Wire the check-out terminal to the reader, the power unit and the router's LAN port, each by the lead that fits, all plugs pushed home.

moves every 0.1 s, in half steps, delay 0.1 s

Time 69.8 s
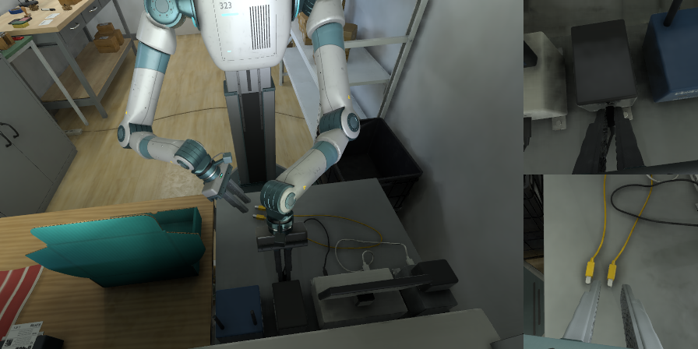C548 R479680377552585490482500402028e379642435 L507685316505590458401500489010e555625413

L503496485
L504496483
L504496481
L502498500498500500500
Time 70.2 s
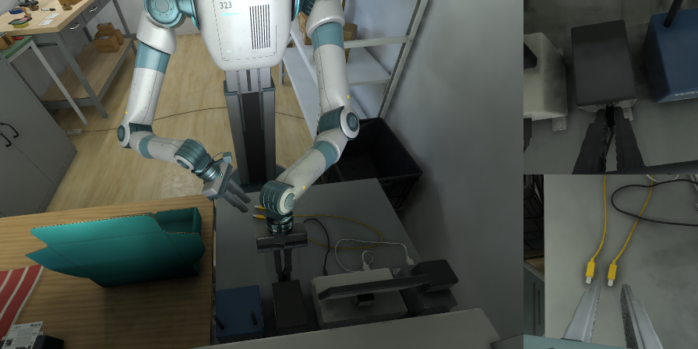C548 R479680377552585490482500402028e379642435 L507685316505591458401500489010e554625412

hold
hold
hold
hold
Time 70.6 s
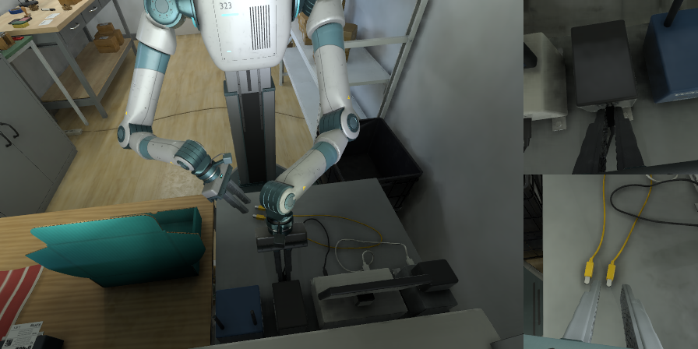C548 R479680377552585490482500402028e379642434 L507685316505591458401500489010e555625413

hold
L500496502496500501500
L501496504
hold
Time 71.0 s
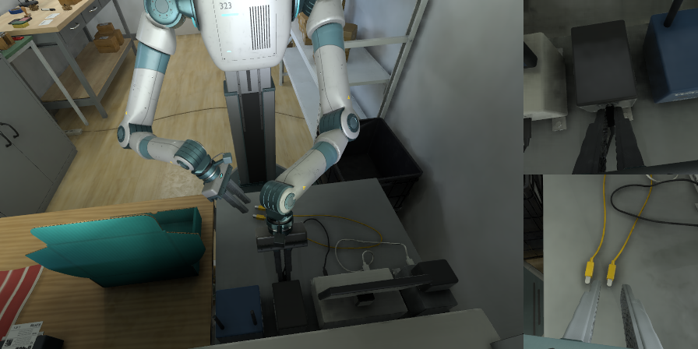C548 R479680377552585490482500402028e379642435 L507685316505590457401500489010e555626413

hold
hold
L501496504500500500517
hold
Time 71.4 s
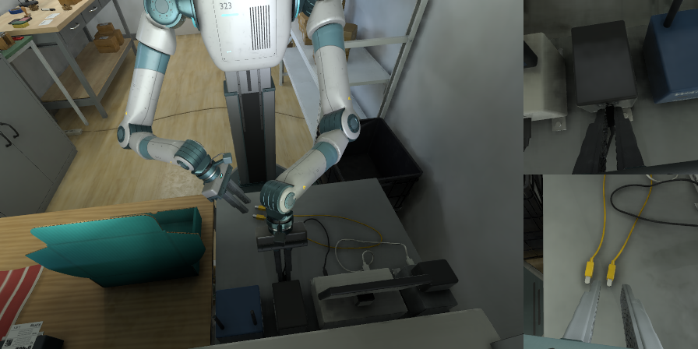C548 R479680377552585490482500402028e379642435 L507685316505590456401500489015e556626413

L501498504
hold
R506512501 L501492506
R515538501500504500500 L501478512
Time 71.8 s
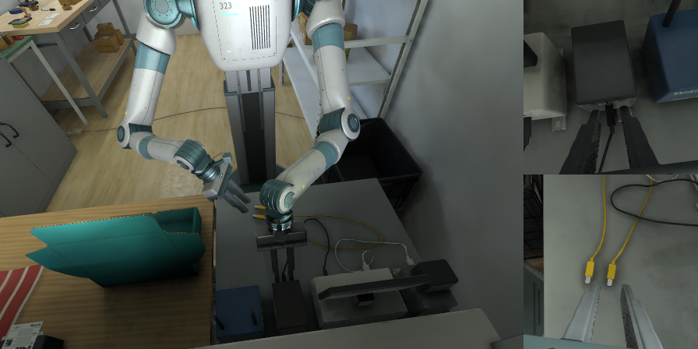C548 R479680377552585490482500402028e379642435 L507685316505590457401500489027e555626413

R523558501500506500500 L500456520
R525564501500506500500 L498438529
R520554500 L499428533
R514542499498504500500 L497428533
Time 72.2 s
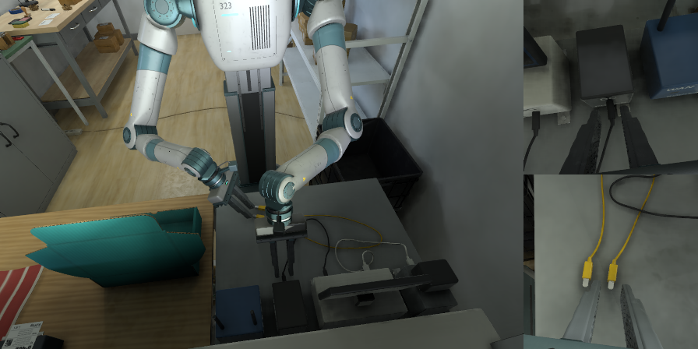C548 R483691377552585489479500402028e383646437 L507676320504590456401500489027e559626414

R510528500 L500444527
R507514503 L500466516
hold
hold
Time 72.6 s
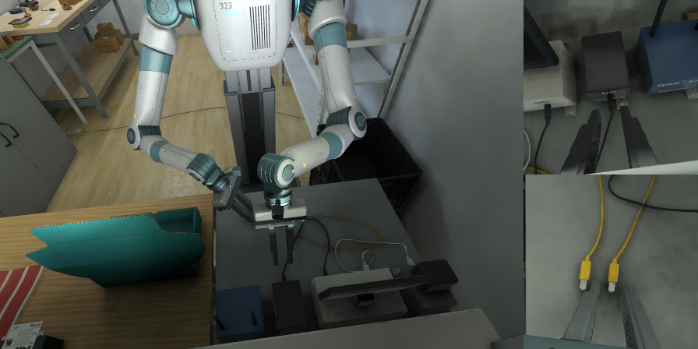C548 R484694377552585488478500403028e384647439 L507669323505590456401500489027e560625414

hold
R500498502500500500472
hold
hold
hold
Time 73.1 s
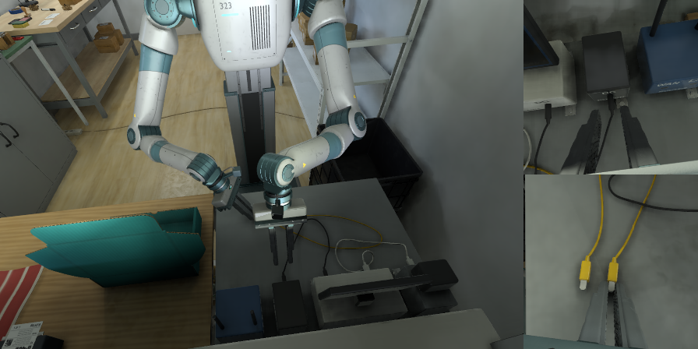C548 R484694377552585488478500403007e384647439 L506669323505590457401500489027e560625414

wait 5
L501498504
hold
hold
hold
R500464500498498500500
R496434499496494499500
R486420493489484496500
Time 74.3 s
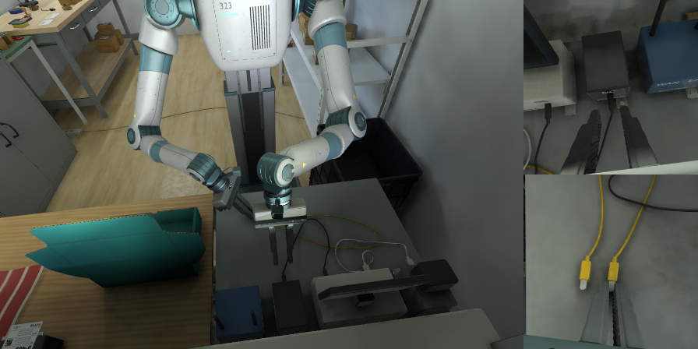C548 R484693377552585488478500402007e384647439 L506669323505590457401500489027e560625414

R477430491482472492500 L499496504498502500500
R471444488477464489500 L486492520496506509500
R468454487475462487500 L469486538494510518500e528522526
R466460487473462488500 L453480557490514529500
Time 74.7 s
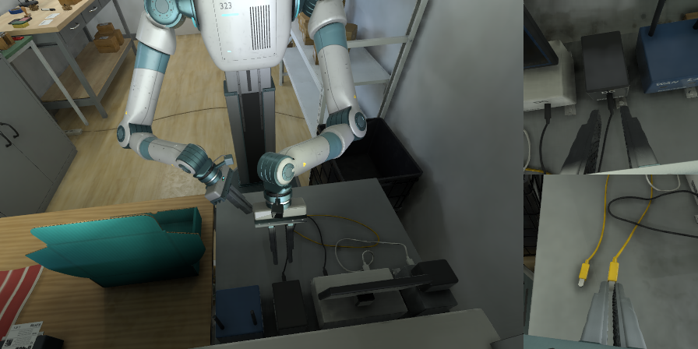C548 R480681375556582488491491401007e377641435 L506669324503590456400499490027e561626414

R468462487473462488500 L444474570489518533500
R468464487471460490500e454466498 L438474579488520538500
R466464487473460490500 L436472582488522539506
R466464487473460490500 L436472582486522540500
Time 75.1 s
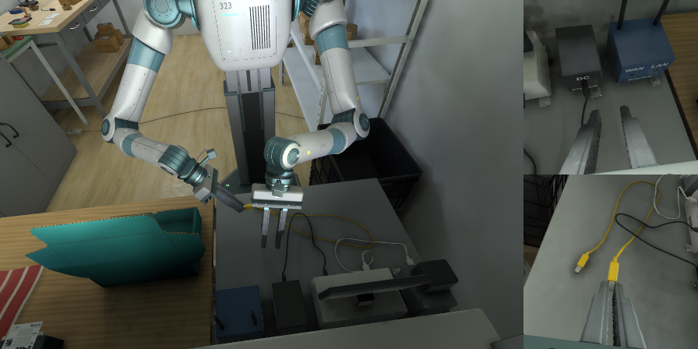C548 R474674372565575489515473405007e365634434 L495665337480585451402478502027e569635426

R466464487473462488500 L436470582487522542500
R466464487473462488500 L435470584487522542500
R467464489473462488500 L435468584486522540500
R467464489473460488500 L435468586486522540500
